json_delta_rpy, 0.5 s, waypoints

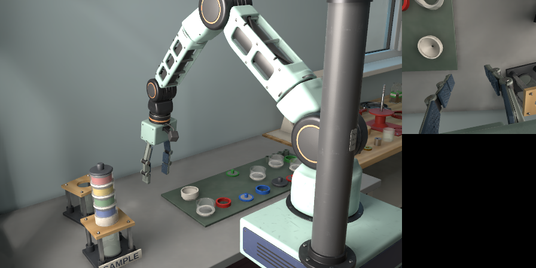R 623 49 893, 17 4 -98, -25 97 0, 72. Base. Camera -412 620 1436, 76 -55 -34, -60 -80 -3

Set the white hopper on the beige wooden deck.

{"arm": {"position": {"x": -40.3, "y": -91.9, "z": -35.6}, "rotation": {"roll": -0.4, "pitch": 1.8, "yaw": 0.1}, "grip": 0.50}, "base": {"forward": -0.2, "left": -0.2, "turn_left": 0.0}}
